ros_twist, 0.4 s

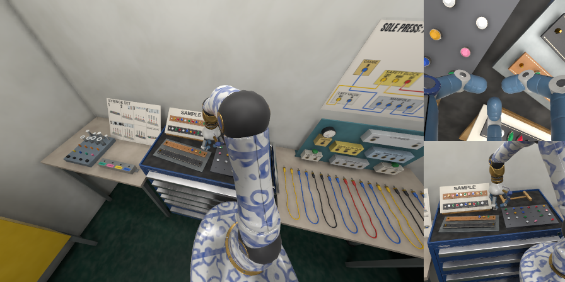R 502 59 1024, 1 1 -100, 35 94 1, 21, tips 0 -19 133, 16 9 132, -16 9 132. Base. Camera 18 138 1605, 66 -11 -74, -17 -99 0

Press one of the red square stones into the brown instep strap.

twist: {linear: {x: -0.050, y: -0.268, z: -0.001}, angular: {x: -0.02, y: 0.00, z: -0.95}}
gripper: {position: 0.021}
thumb: {thumb_x: 0.000, thumb_y: 0.000, thumb_z: 0.000}
index: {index_x: 0.000, index_y: 0.000, index_z: 0.000}
middle: {middle_x: 0.000, middle_y: 0.000, middle_z: 0.000}
cmd_vel: {linear: {x: 0.000, y: 0.000}, angular: {z: 0.000}}
